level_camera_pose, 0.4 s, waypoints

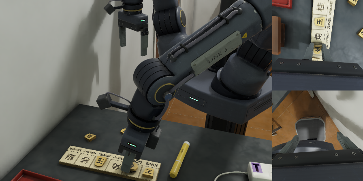R -13 318 896, 0 100 0, -61 0 79, 110. L -21 438 457, -25 97 7, 28 0 96, 23. Camera 469, 0 48 88, 100 1 0
R497579474500600500439500579110 L495610364475597507528500596023

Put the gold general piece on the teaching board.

L495611364475597507528500596038
